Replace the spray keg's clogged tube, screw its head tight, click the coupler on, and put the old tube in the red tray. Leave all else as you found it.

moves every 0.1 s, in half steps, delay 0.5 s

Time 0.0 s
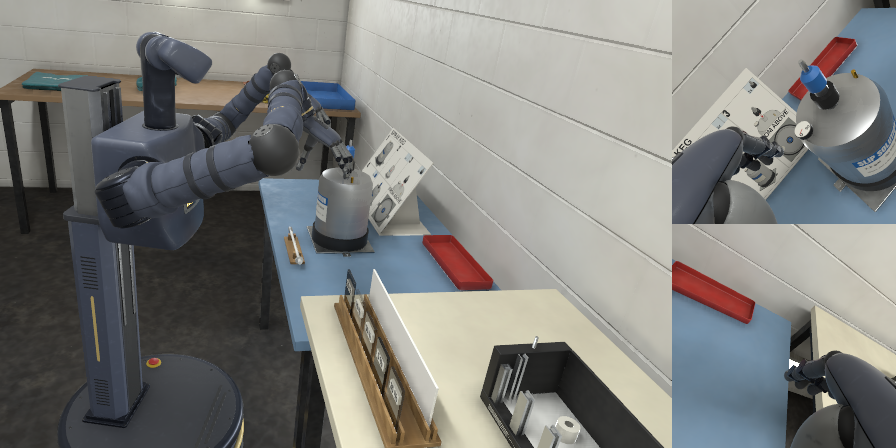C525 R504608567500600500600500492096t515488623i521606624m504606625r487607622l472604602e480575489 L489614670500600500400500508096t515512623i521394624m504394625r487393622l472396602e416624696

hold
R500496500 L500496500
R500488500e500488500 L500488500e500488500
R500478500e500476500 L500476500e500476500
R498468498e500466500 L500468498e498468500
R498458498e500460500 L498458498e500460500
R500448500e498454500 L498450500e504452500
R500450500e498456502 L500450500e504454500
R500458500e500460500 L500458500e502458500
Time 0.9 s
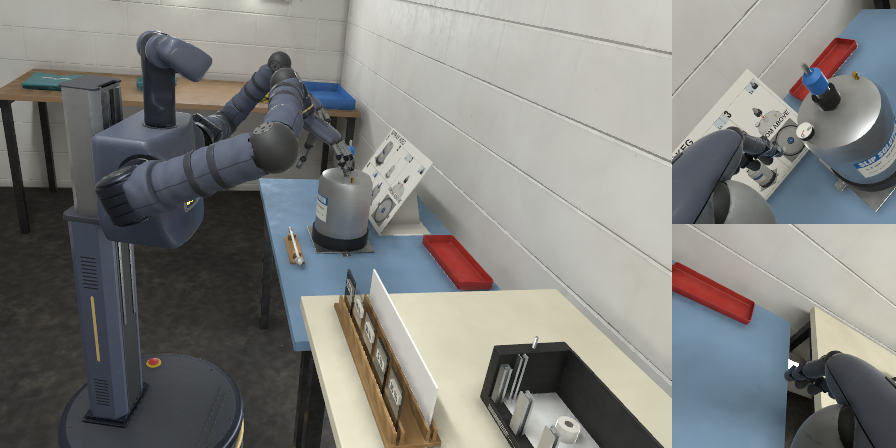C525 R504606567500600500600500492096t515488623i521606624m504606625r487607622l472604602e480574489 L489612670500600500400500508096t515512623i521394624m504394625r487393622l472396602e417622696

R500462500e500460500 L500462500e500460500
R500460500e500460500 L500460500e500460500
R500458500e500460500 L500458500e500458500
R500460498e500460500 L500460498e500460500
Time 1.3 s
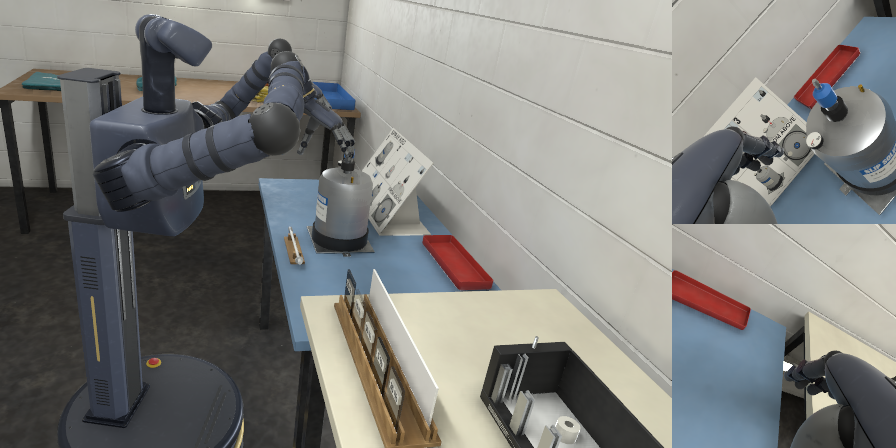C525 R504598567500600500600500492096t515488623i521606624m504606625r487607622l472604602e479565489 L489604670500600500400500508096t515512623i521394624m504394625r487393622l472396602e417613696

R500460498e500460500 L500460498e500462500
R500460500e500460500 L500458500e500460500
R500462500e500460500 L500462500e498462500
R500462500e500460500 L498462500e498462500
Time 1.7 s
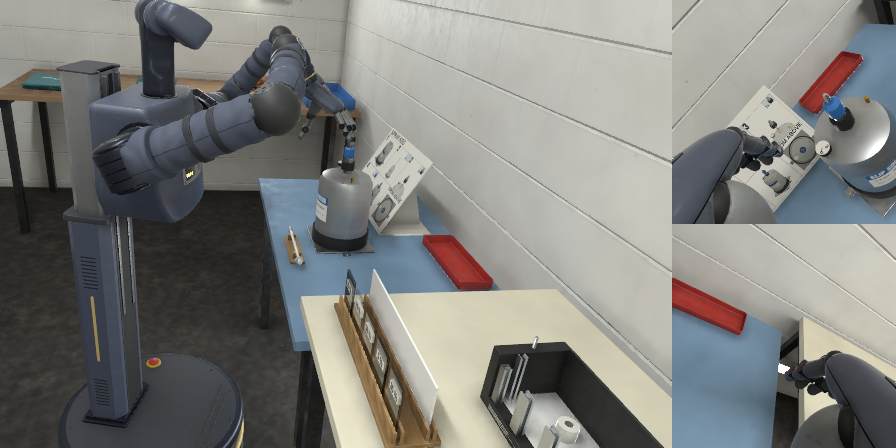C525 R504589567500600500600500492096t515488623i521606624m504606625r487607622l472604602e479556490 L489594670500600500400500508096t515512623i521394624m504394625r487393622l472396602e417604696

R500460500e500462500 L498462500e500462500
R500462500e500462500 L500462500e500462500
R500462498e500462500 L500462498e500462500
R500462498e500462500 L500462498e500462500
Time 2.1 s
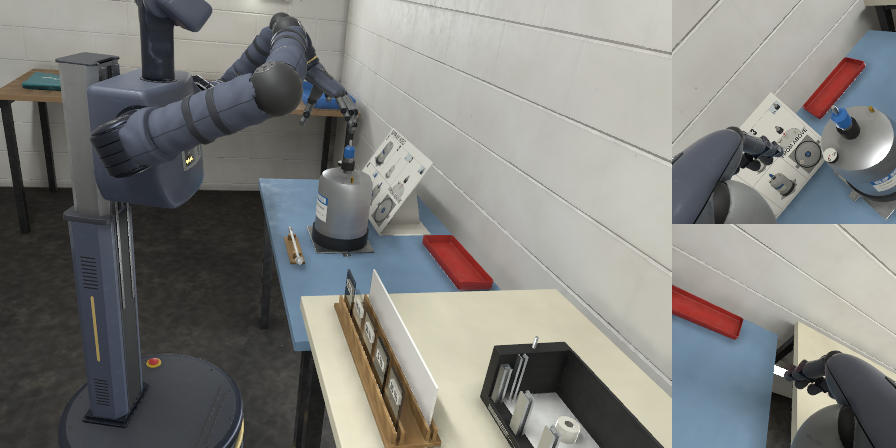C525 R504578567500600500600500492096t515488623i521606624m504606625r487607622l472604602e479547489 L489584670500600500400500508096t515512623i521394624m504394625r487393622l472396602e417595696

R498462500e500462500 L500462500e500462500
R498462500e500462500 L500462500e500462500
R500468500e502464500 L500466500e498466500
R500476500e504470498 L500476500e494474498
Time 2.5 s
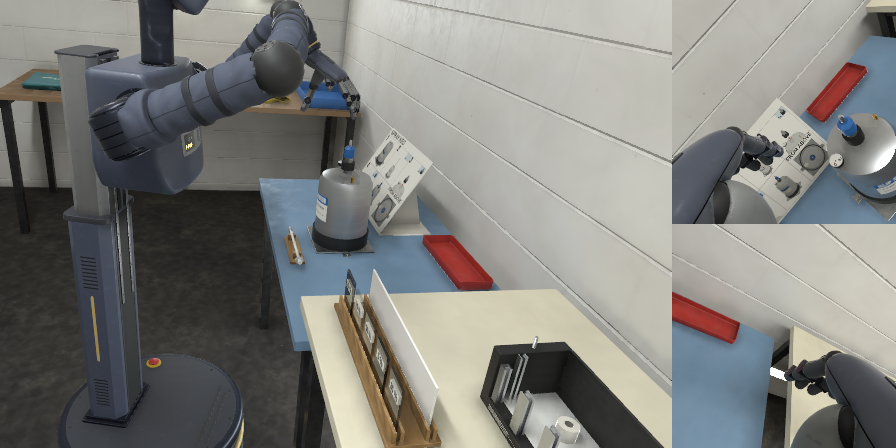C525 R504570567500600500600500492096t515488623i521606624m504606625r487607622l472604602e479538490 L489575670500600500400500508096t515512623i521394624m504394625r487393622l472396602e417587696

R500488500 L500488500e492486500
Le498496500
hold
hold
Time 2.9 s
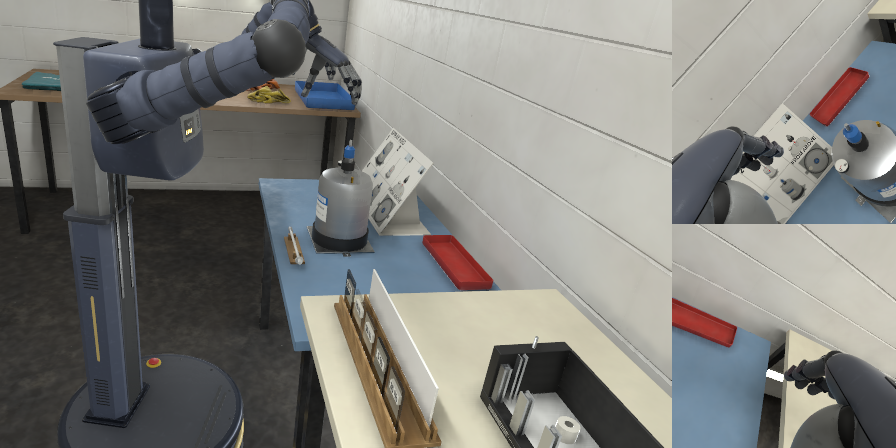C525 R504562567500600500600500492096t515488623i521606624m504606625r487607622l472604602e479530489 L489567670500600500400500508096t515512623i521394624m504394625r487393622l472396602e417578696

hold
hold
B502500503
B506500513
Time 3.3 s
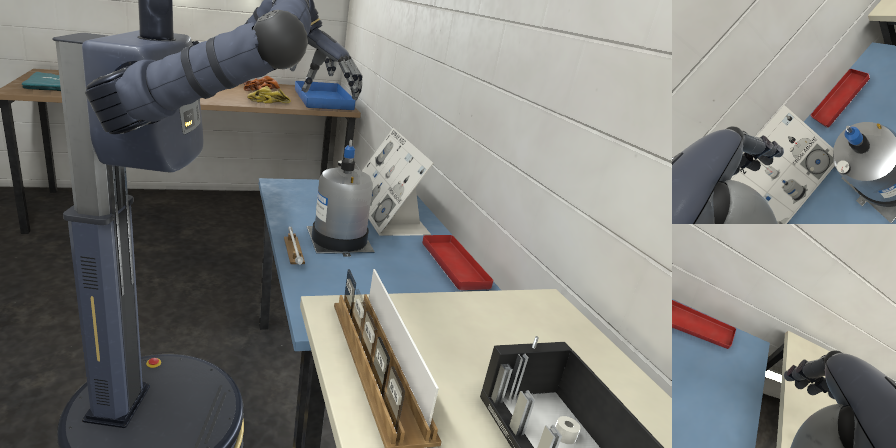C525 R504559567500600500600500492096t515488623i521606624m504606625r487607622l472604602e480526489 L489565670500600500400500508096t515512623i521394624m504394625r487393622l472396602e416575696

B511500526
L502502502 B516501538
B521501548
L500502504 B525501556
R502500502 L500500502 B528502564
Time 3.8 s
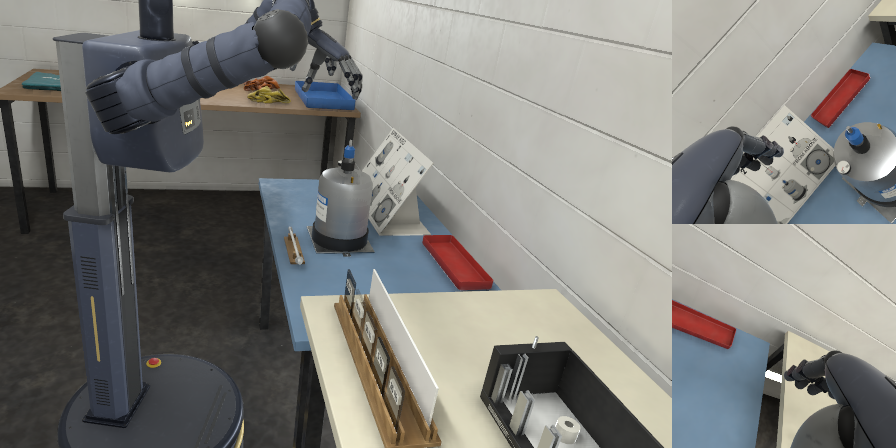C525 R504559567500600500600500492096t515488623i521606624m504606625r487607622l472604602e480526490 L489565670500600500400500508096t515512623i521394624m504394625r487393622l472396602e416574696

R500500502 B531502571
B532502573
L498500502 B533502575
B533502575
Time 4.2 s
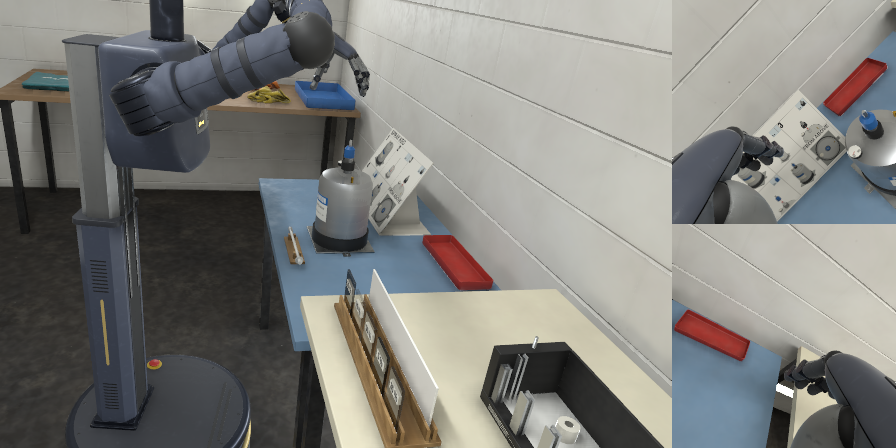C525 R509559579500600500600500503096t515488623i521606624m504606625r487607622l472604602e494526499 L483565679500600500400500497096t515512623i521394624m504394625r487393622l472396602e408575698

B532502572
B529502567
B526502560
B522502550
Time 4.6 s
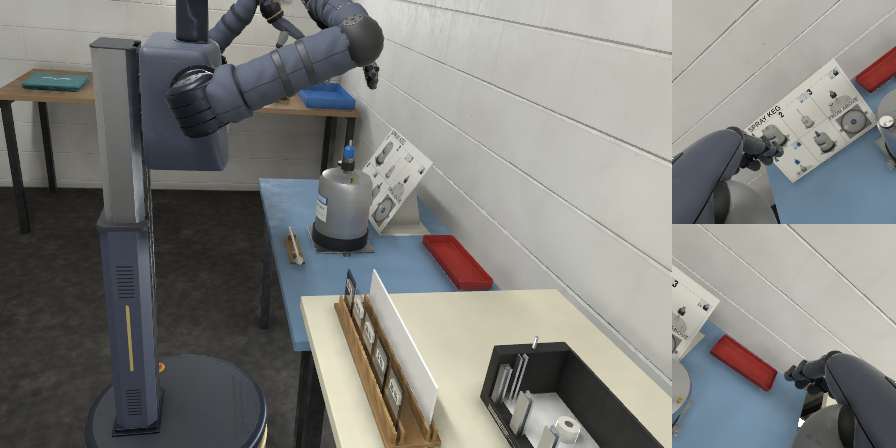C525 R515559600500600500598500521096t515488623i521606624m504606625r487607622l472604602e518526522 L471565694500600500402500479096t515512623i521394624m504394625r487393622l472396602e392575698

L500498498 B518501540
R500498496 B513501528
L502498496 B508501517
R502498494 L504498496
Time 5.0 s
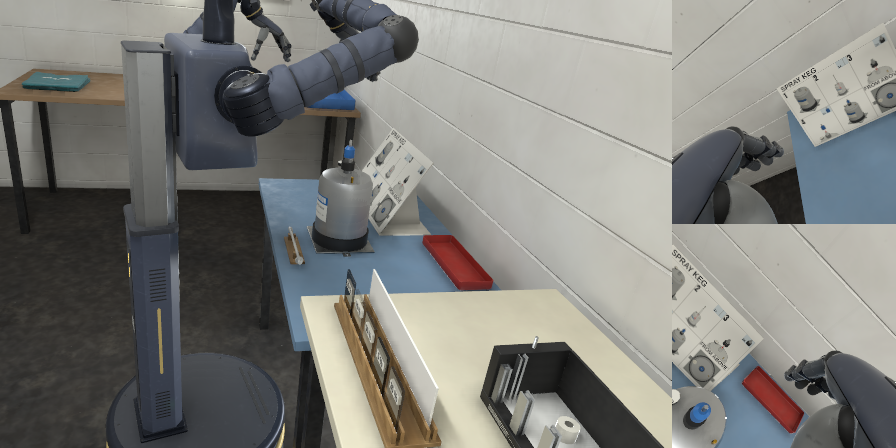C525 R517560630500600500589500545096t515488623i521606624m504606625r487607622l472604602e537526551 L451565710500600500411500455096t515512623i521394624m504394625r487393622l472396602e375575694

hold
hold
hold
hold
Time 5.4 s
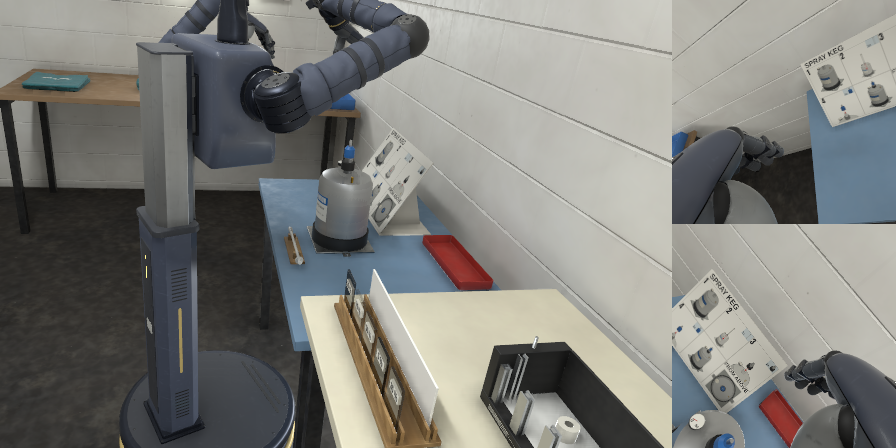C525 R515559646500600500583500556096t515488623i521606624m504606625r487607622l472604602e545526569 L439565716500600500417500444096t515512623i521394624m504394625r487393622l472396602e366575691

B500500500
hold
Li501500500r500513502l500503502
Li502500500m501500500r501546492l502524507
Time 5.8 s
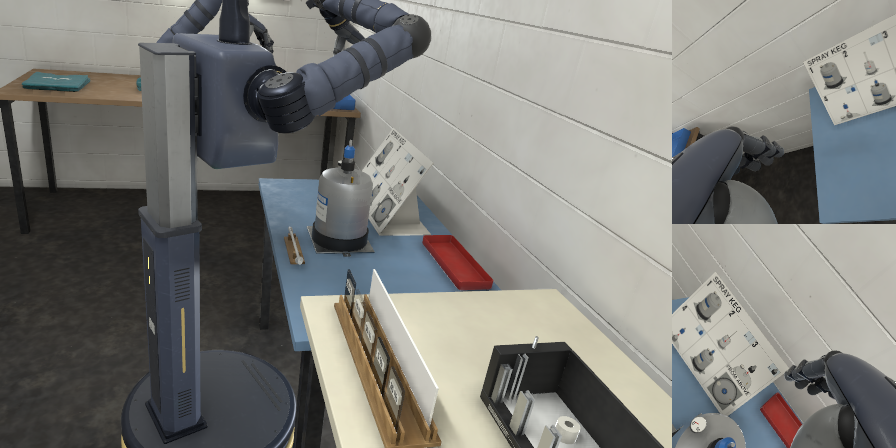C525 R515559646500600500582500557096t515488623i521606624m504606625r487607622l472604602e546526571 L439565716500600500418500443096t515512623i521394624m504394625r487393622l472396602e366574691

Li502500500m502500500r502560468l506556494
Lr502547450l507560465
Lr502519457l504536454
Lr501504477l501507468
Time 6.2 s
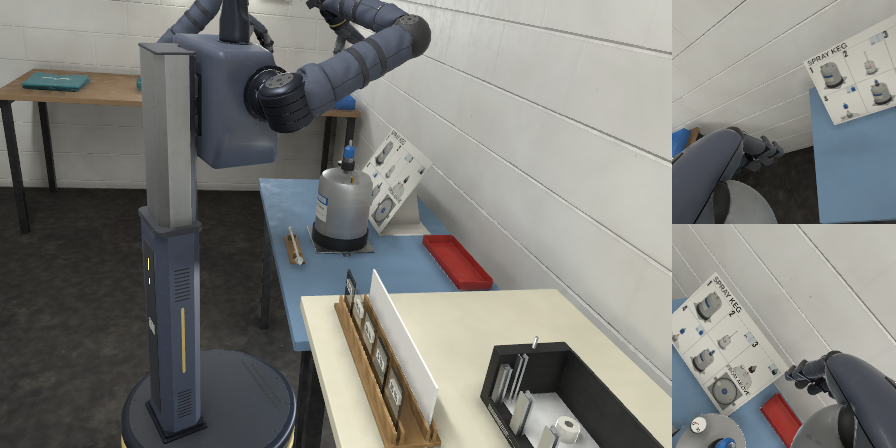C525 R515559646500600500582500557096t515488623i521606624m504606625r487607622l472604602e546526571 L439565716500600500418500443096t515512623i521394624m504394625r487393622l472396602e366574690

Ll500499487
Ll500499496
Rm500497500 Lr500500498l501500498
Ri498500500m500480498r500487501l500497502 Ll501500498
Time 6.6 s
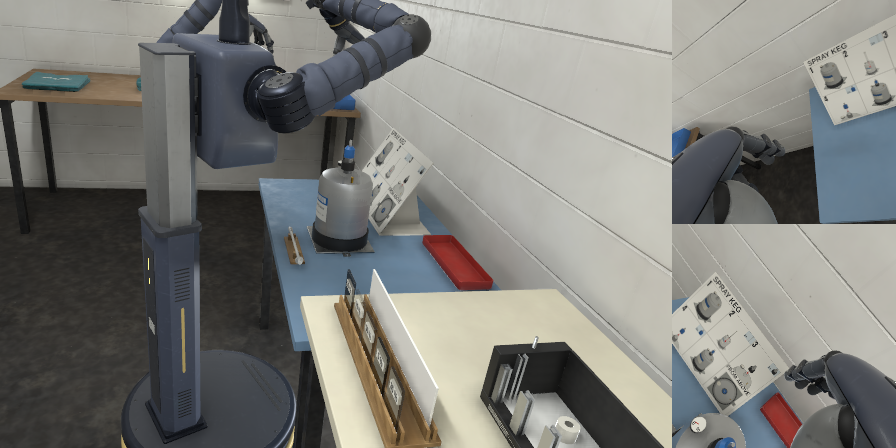C525 R515559646500600500582500557096t515488623i521606624m504606625r487607622l472604602e546526571 L439565716500600500418500443096t515512623i523395624m505394625r488451601l476441604e366574690

Ri496500500m501453483r500460494l502476507
Ri495500500m502445459r502440468l506444494 Ll500500499
Rm502463455r503451451l507440465
Ri498500500m501486469r503478455l504464454
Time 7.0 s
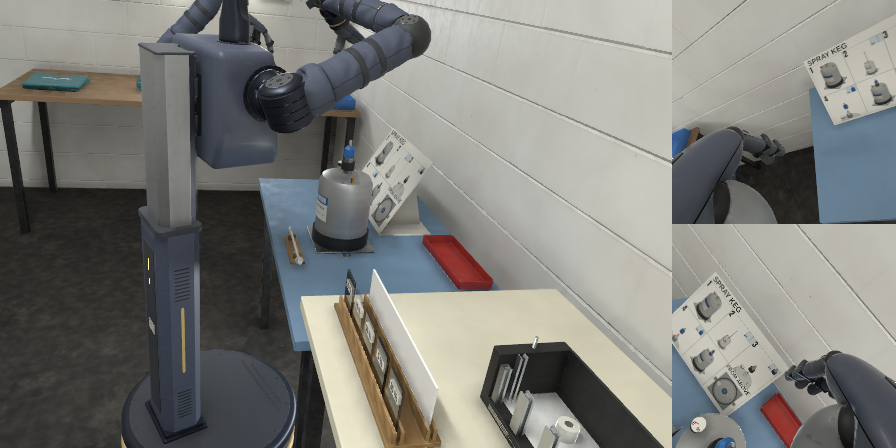C525 R515559646500600500582500557096t515488623i521606624m504606625r487607622l472604602e546526571 L439565716500600500418500443096t515512623i523394624m506394625r490460567l478461562e366574690

Rl501493468
Rl500501487
Rt500501500i500498500m500500499r500500497l501501495 Lt500498501i500503501m500502500
R502502496498506498500t500510501i500490501e494486498 Lt500490501i500513501m500510500
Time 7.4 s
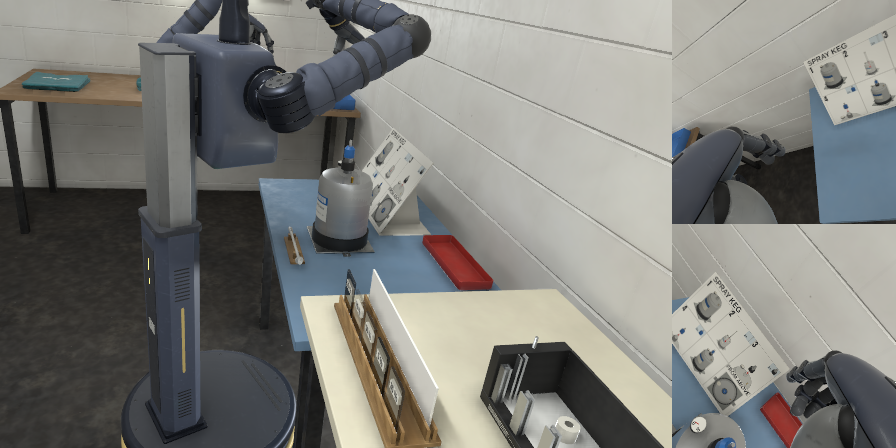C525 R515559646500600500582500557079t515488623i517606624m505557606r487562612l474574609e546526571 L439565716500600500418500443096t515512623i523394624m506394625r490460566l479461560e366574690

R504504492496516496500t500514501i500487501e482470498 Lt500489501i500514501m500512500
R506508490494526496500t500515501i500485501e472456498 Lt500487501i501511500m500512500
R506516488490532496500t500513500i500486500e462450503 Lt500488500i501510500m500512500
R504520488488534496500t500513500i500487500e456448507 L496520500t500489500i500504500m500511500
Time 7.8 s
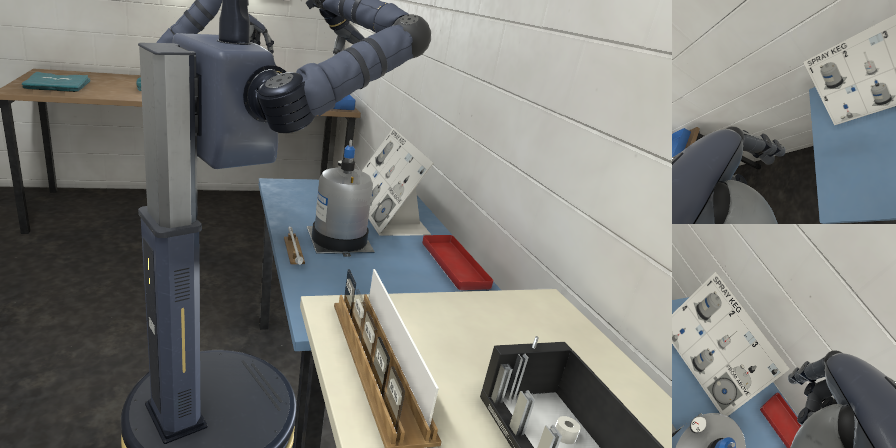C525 R515559646500600500582500557072t515488623i515605624m506543575r490540568l478539563e546526571 L439565716500600500418500443096t515512623i523394624m506394625r490460566l479461560e366574690

R506520488490536496500t500513500i500488500e452452509 L494548500500502500500t500496500i500504500m500505500
R506520486490536496500t500512500i500488500e450456511 L490574502500506500500t500498500i500501500
R506520486488536496500t500509500i500490500e450462515 L488592502500506500500t500486499i499508500m500506499r500499499l500500499
R508520486488536498500t500508500i500495500e462482521 L488602500500506500500t500498500i500502500m500502500r500499500l500499500
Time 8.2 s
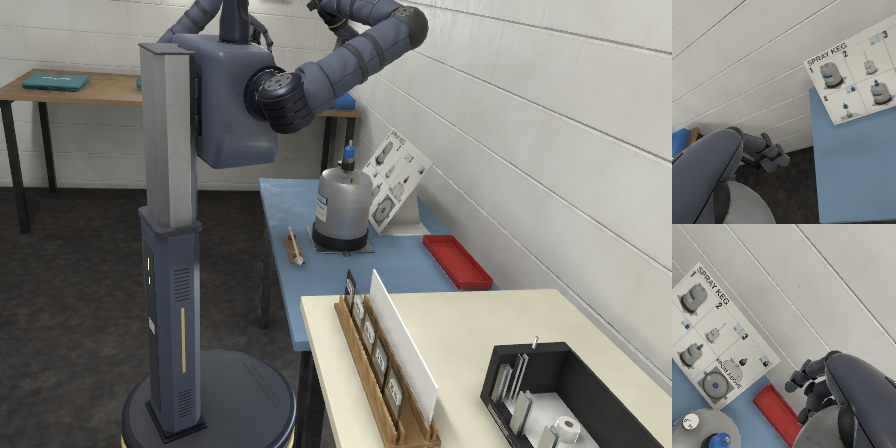C525 R516560644502600497588500547051t515502624i515591625m506544575r490540566l479539560e543520570 L439565716500600500418500443078t515500624i523409626m506406625r490460566l479461560e366574690

R508520486488536498500t500502500i500497500e490516530 L490604496500508500500r500500501l500500501
R510522488488534500500t500503500i499499500e505530534 L496604494500508500500l500500501
R510524488488534500500t500505499i500493499m500500499l500500499e500524530 L502602492500508500500
R510522486488536502500t500501500i500499500e502528526 L508602484502508500500
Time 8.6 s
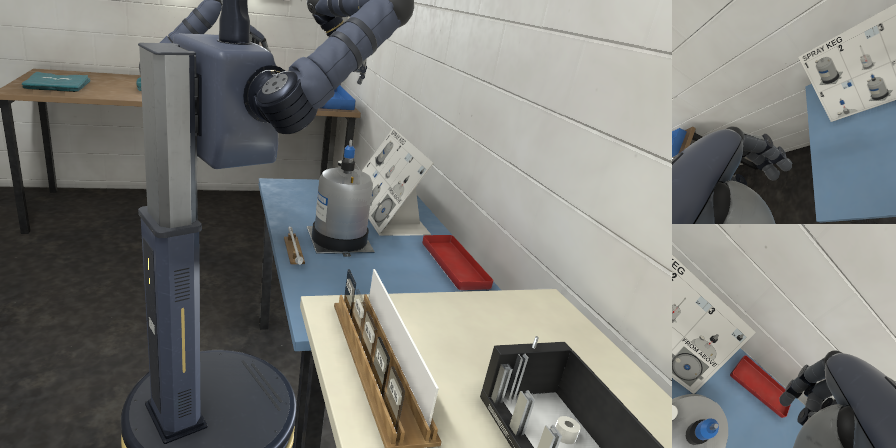C525 R518565641502599488598500522027t515517624i516574625m506543575r490540566l479539560e533509572 L438575716500600500416500445061t515491625i524415626m506415625r490460566l479461560e363581686

R508520486488536502500t499500500e500524522 L514600478502508498500
R508522486488534502500t500499500m500500501e490508518 L526594470500510498500
R510522486488534504500e484498514 L537586461500510500500
R510522486488536504500e486500512 L551572453500512500500
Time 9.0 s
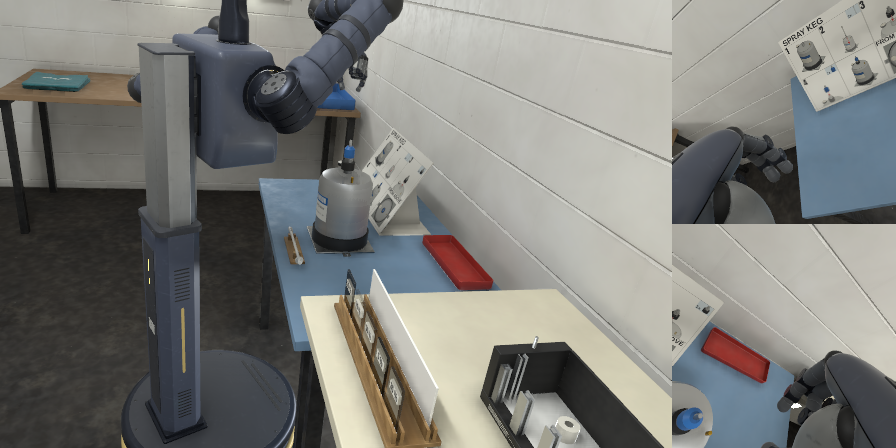C525 R519570638499598479600500494018t515523624i515569625m506543575r490540566l479539560e529510578 L436598716500600500414500450056t515489625i524417626m506418625r490460566l478461560e358595674

R510520484490536504500e488500510 L563558445500512500500
R510522484490536506500e492502508 L573538439500510498500
R512522484490536508500e494504508 L579522435500510498500
R512522484490534508500e500508508 L583506435500510500500
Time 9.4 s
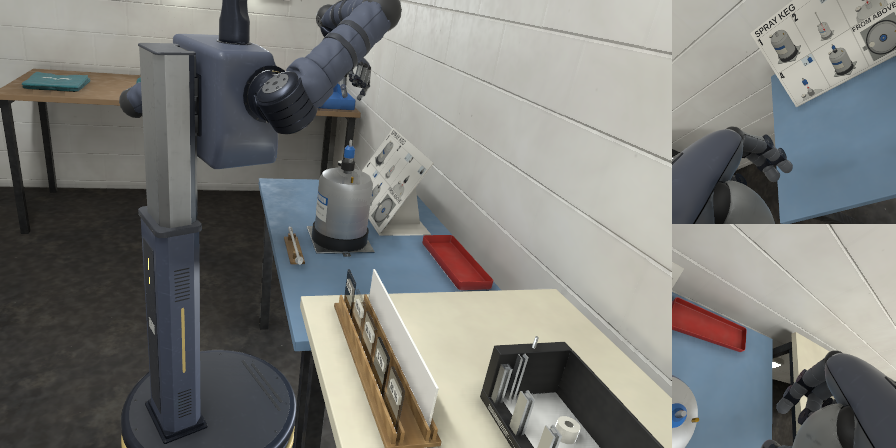C525 R521575635490595471595500467015t515525624i516568625m506543574r490540566l479539559e528514583 L439620711500600500410500456057t515489625i524417626m506417625r490460566l478461560e355603663

R510522486492534508500e504510506 L583494437500508500500e553498569
R510522486492534508500e508512504 L581486439500508498500e567504569
R510522484492534508500e512512500 L579478439500508498500e579510565
R510522482494536510500e518514496 L577472441500506500500e601538546
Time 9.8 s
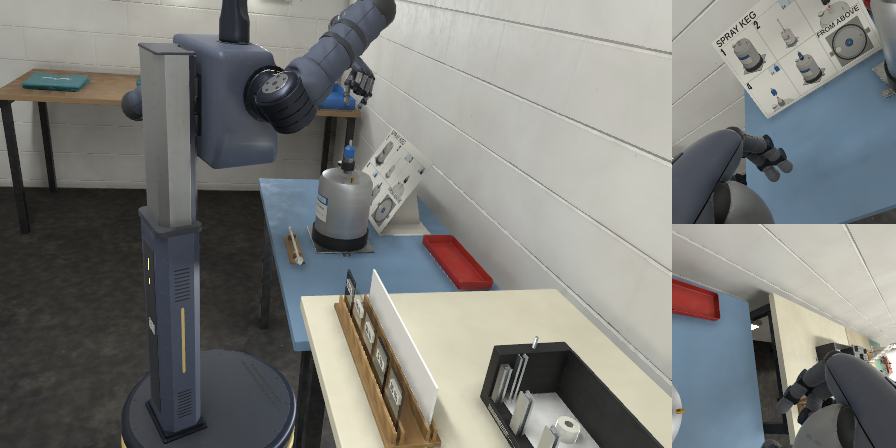C525 R522579631478592468582500443015t515526624i516568625m506543575r490540566l479539559e526514585 L452633699500600500407500464057t515489625i524417626m506417625r490460566l478461560e357605665

R510522482494536510500 L579468441500506500500e622558530
R512520482494534510500 L581466439498506498500e634556520
R512522482496534512500e544530479 L581462439498506498500e640544514
R512522482496536512500e554536471 L579458441500506500500e644530506
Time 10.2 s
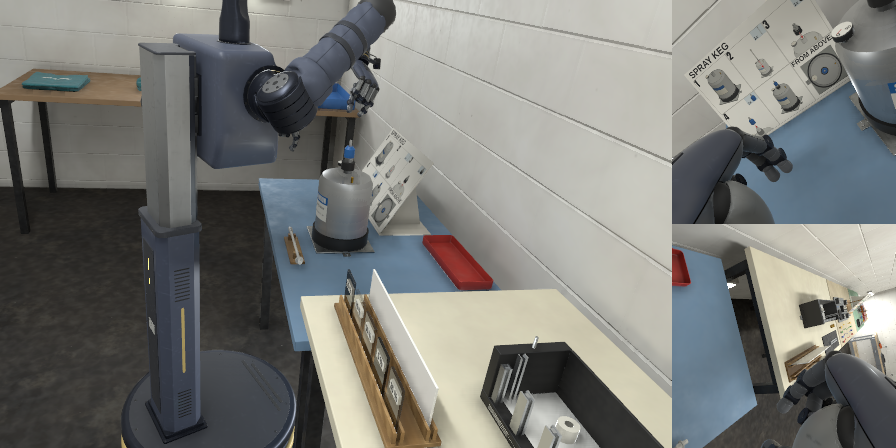C525 R524584628464588470564500423015t515525624i516568625m506543575r490540566l479539559e526516586 L470633685500600500405500470057t515489625i524417626m506417625r490460566l478461560e369604679

R510522480496536512500e554536469 L577456443500506500500e644516498
R510522480498536512500e553538461 L577454443500506500500e636498498
R508522480498536512500e547534459 L575452443500506500500e624468512
R508522480498536512500e543530457 L575450445500506498500e610440522
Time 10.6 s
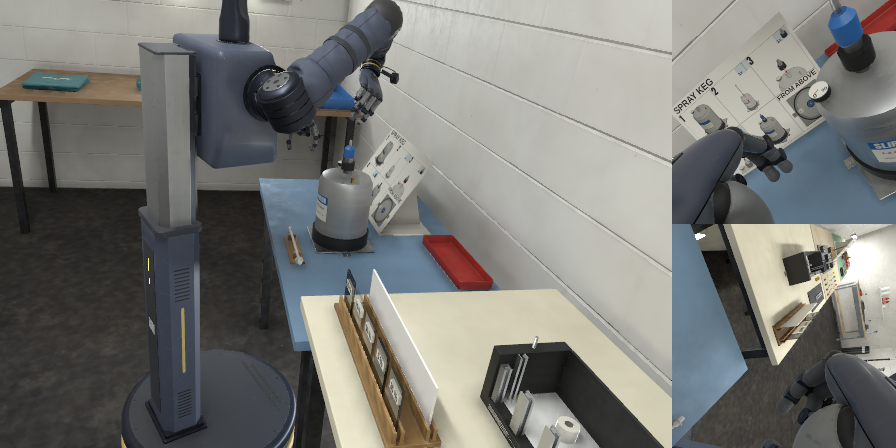C525 R525589625450584478541500409015t515525624i516568625m506543575r490540566l479539559e531520585 L487626672500600500403500475057t515489625i524417626m506417625r490460566l478461560e395614687

R508524480500534512500e543532451 L573452445e600426522
R508522480502534512500e545538443 L563458453498504500500e582426519
R508522480502536512500e541534441 L549468463498504500500e560440511
R508522480502536512500 L530480478e536466501
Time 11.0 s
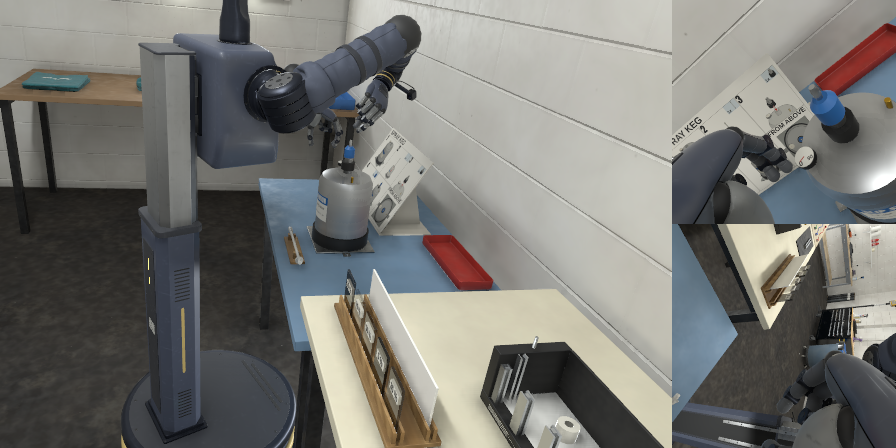C525 R527594621439579492514500401015t515525624i516568625m506543575r490540566l479539559e543528577 L505617658500600500402500479057t515489625i524417626m506417625r490460566l478461560e427618687

R506522480502536512500 L510490492
R504522480504536510500
R504522480504534510500
R506522478506534510500
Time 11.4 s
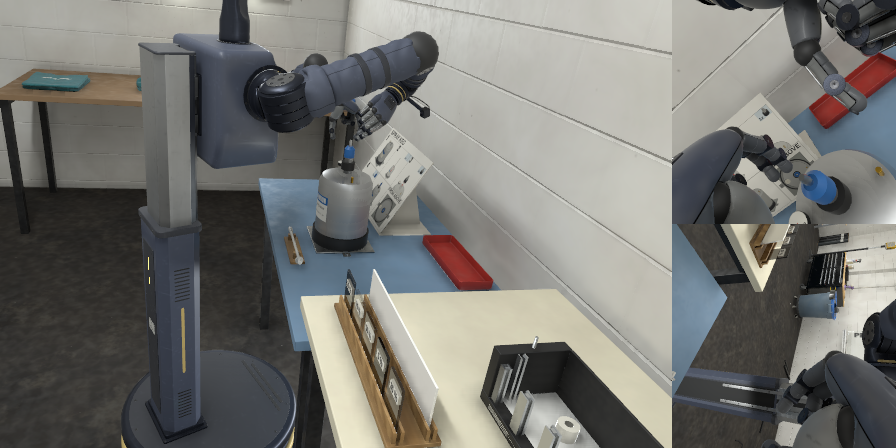C525 R528598617432573509487500401015t515525624i516568625m506543575r490540566l479539559e553535566 L520607647500600500402500482057t515489625i524417626m506417625r490460566l478461560e450603691

R506522478506536510500
R506522480506536510500e515534422 L500500498
R504522480508536510500e511538418
R504522480508536510500
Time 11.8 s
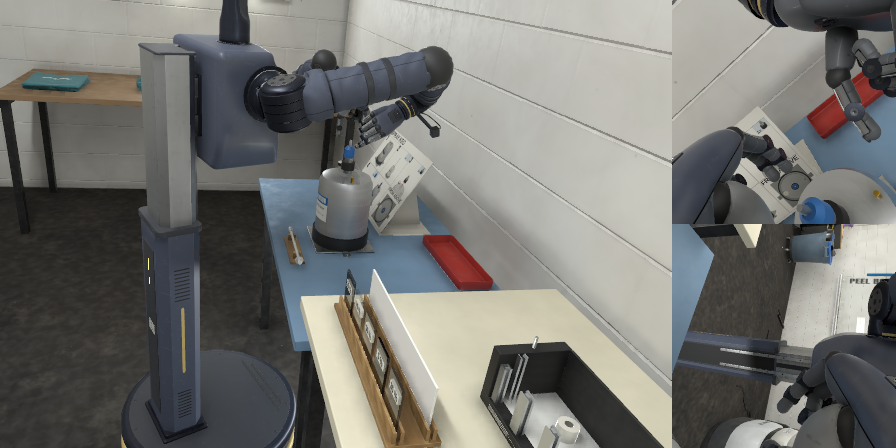C525 R529603614431566530460500408015t515525624i516568625m506543575r490540566l479539559e559540553 L524604644500600500401500483057t515489625i524417626m506417625r490460566l478461560e455599691

R504522480508534508500
R502520482508530506500
R502514486508524506500
R502510492504514504500
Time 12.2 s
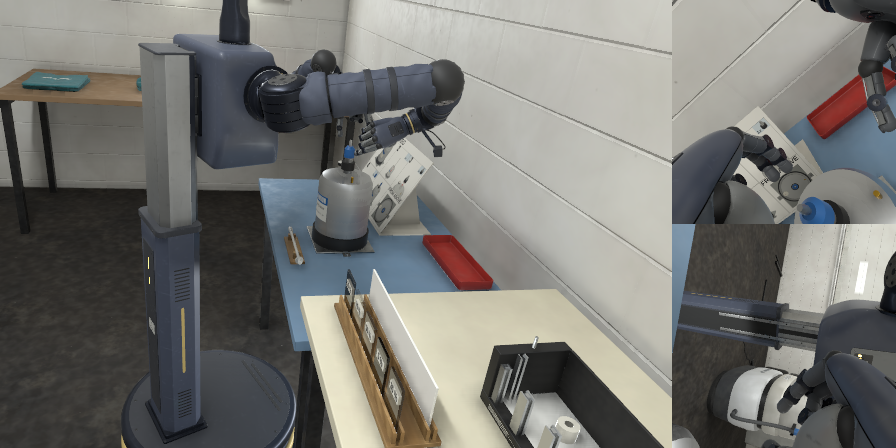C525 R531608610437560548439500421015t515525624i516568625m506543575r490540566l479539559e562546537 L524604644500600500401500483057t515489625i524417626m506417625r490460566l478461560e455599691

hold
hold
hold
L500502500
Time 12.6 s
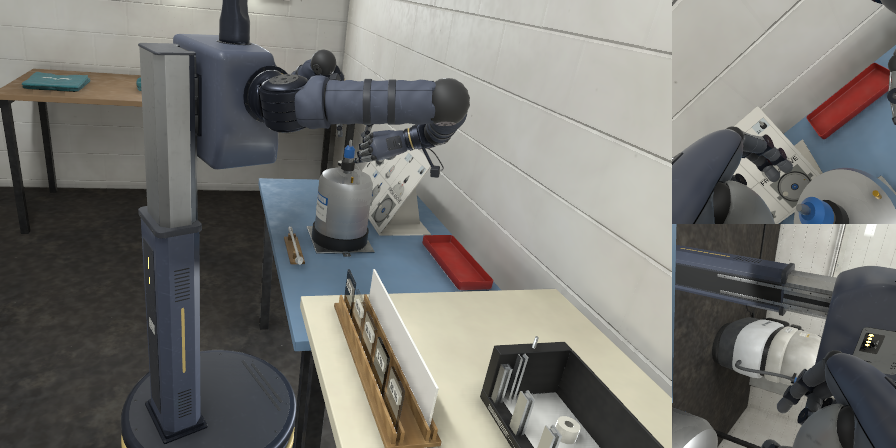C525 R532612607449553567420500439015t515525624i516568625m506543575r490540566l479539559e562552521 L524604643500600500401500483057t515489625i524417626m506417625r490460566l478461560e455599691

L500518500
L498534500
L496544500
L498546500
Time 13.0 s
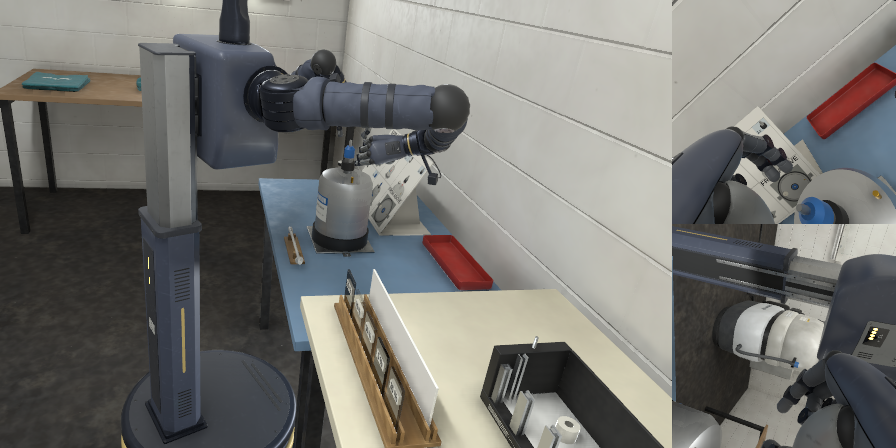C525 R532614606454550573415500447015t515525624i516568625m506543575r490540566l479539559e562553517 L524604644500600500401500483057t515489625i524417626m506417625r490460566l478461560e455599691

L498544500
L498536500
L498522500
hold
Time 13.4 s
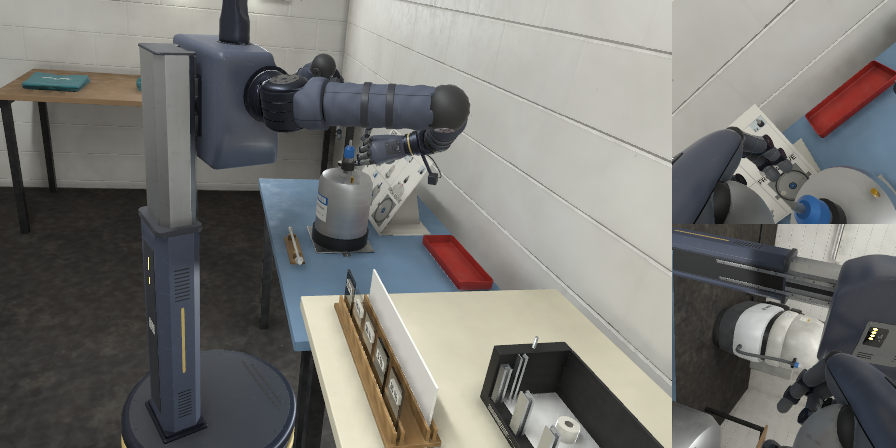C525 R532614606454550573415500447015t515525624i516568625m506543575r490540566l479539559e562553517 L524608644500600500401500483057t515489625i524417626m506417625r490460566l478461560e453601691

hold
hold
Lt500495500i500505500m500505500
hold
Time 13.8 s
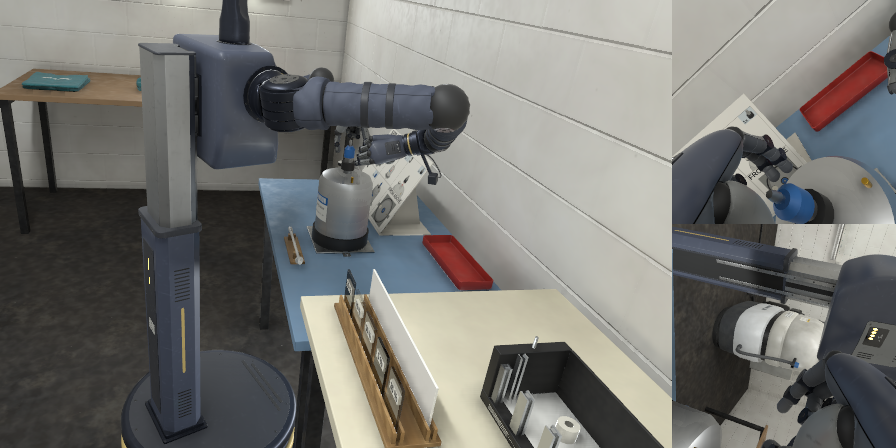C525 R532614606454550573415500447015t515525624i516568625m506543575r490540566l479539559e562553517 L524617644500600500401500483057t515489625i524417626m506417625r490460566l478461560e448606690

Lt500495500i500505500m501505500
Lt500496500i500505500m501505500
Lt500496500i500506500m500505500
Lt500496500i500506500m500505500
Lt500496500i500506500m500505500
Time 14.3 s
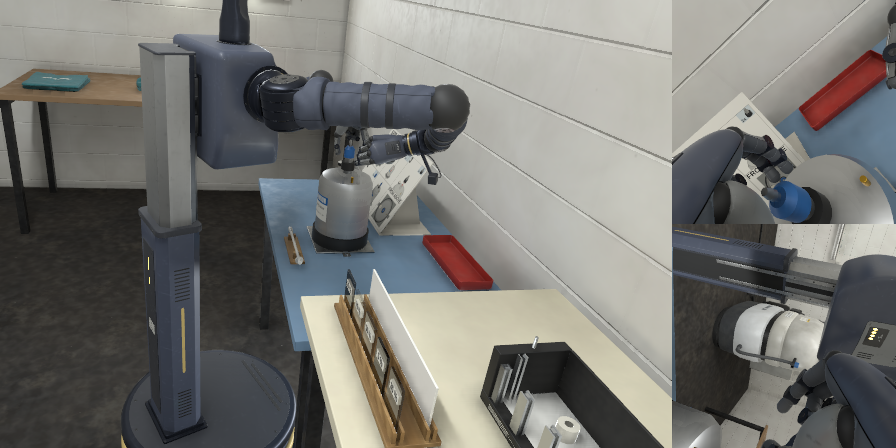C525 R532614606454550573415500447015t515525624i516568625m506543575r490540566l479539559e562553517 L523618644500600500401500483052t515487625i524420626m506420625r490460566l478461560e447606690

Lt500495500i500506500m500505500
Lt500495500i500506500m500505500
Lt500495500i500506500m500505500
Lt500495500i500506500m500505500
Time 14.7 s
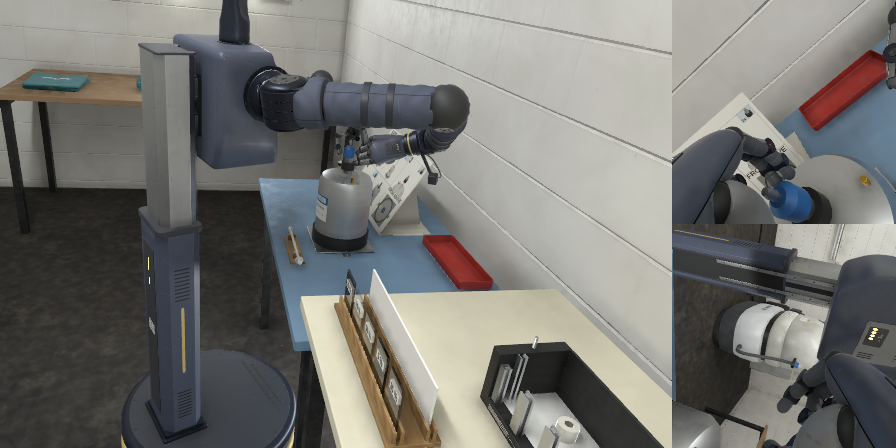C525 R532614606454550573415500447015t515525624i516568625m506543575r490540566l479539559e562553517 L523618644500600500401500483042t515482625i524426626m507426625r490460566l478461560e447606690

Lt499499500i500501500m500505500
Lt500493498i499505498m500503499r500500499l501500499
Lt501482495i498510497m499507497r500500497l501500497
Lt502472491i498515495m499511495
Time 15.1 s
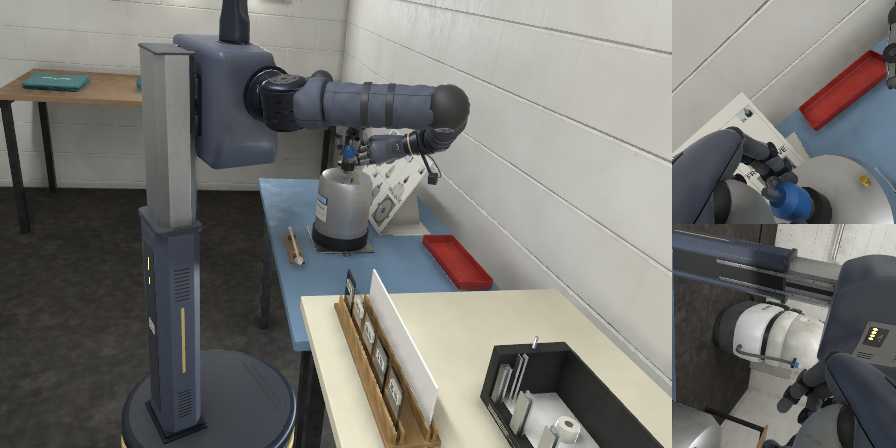C525 R532614606454550573415500447015t515525624i516568625m506543575r490540566l479539559e562553517 L523618644500600500401500483029t515477625i524433626m506432625r490460566l478461560e447606690

Lt503471490i498516495m499512494r500500497l501500497
Lt503471490i497517494m500513494r500500497l501500497
Lr500500497
Lt503474491i497515495m500511495r500500497l500500498
Lt503479494i498513496m500509497r500500497l500500498
Ll500500498
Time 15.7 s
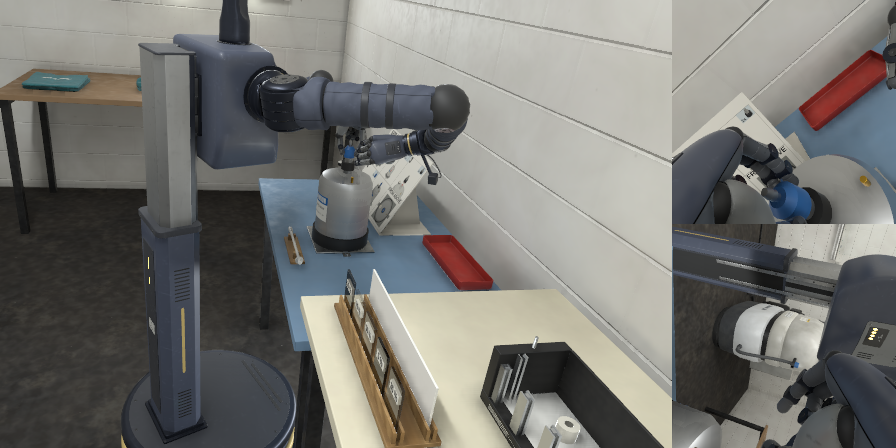C525 R532614606454550573415500447015t515525624i516568625m506543575r490540566l479539559e562553517 L524618644500600500401500483024t515475624i524436626m506436625r490460564l479461558e447606690

L500496500r500499498l500499498
L500488500
L500482500t503477493m499510496r499499499
L500474500t503475492i498515495m499512495r499499499l500499499
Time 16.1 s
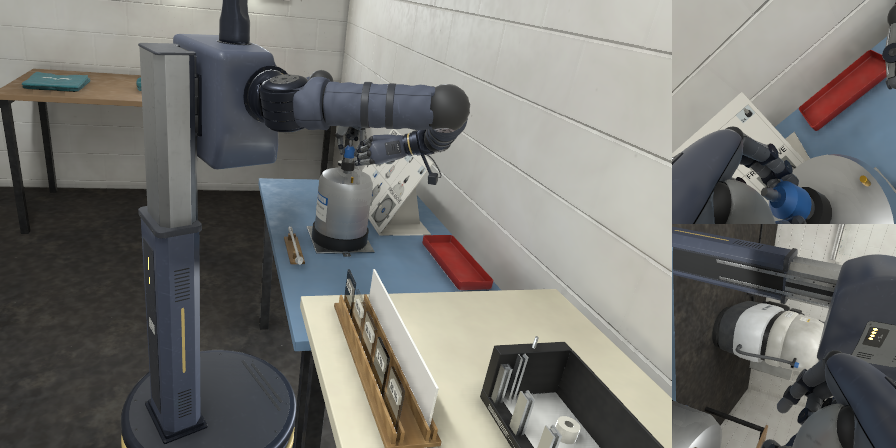C525 R532614606454550573415500447015t515525624i516568625m506543575r490540566l479539559e562553517 L523618644500600500401500483023t514474624i524436626m506436625r490460560l479461555e447606690

L498460502t503472490i498516494m499513494
L496454504500504500500t503474491i498515495m500511495r500499499l500499499
R500500500 L490464526500512500500t503479494i497513496m500507497r500499499l500499499
L479490558500522500500r500498499
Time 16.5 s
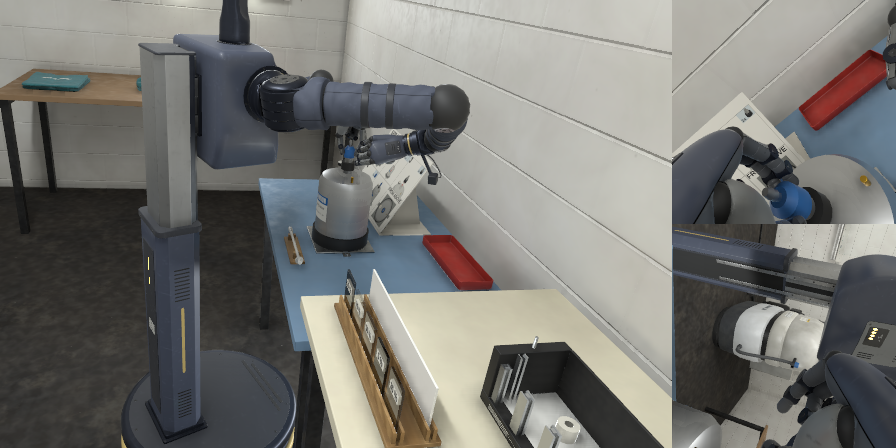C525 R532614606454550573415500447015t515525624i516568625m506543575r490540566l479539559e562553517 L523618644499600500401499483023t515474624i524436626m507436626r491460558l479460552e448606691

L467514581500530500500
L463526585500534500500t503478493i498514496
L467536579500536500500t504475492i498516495m499509496
L471544570500536500500t504472490i497517494m499510495
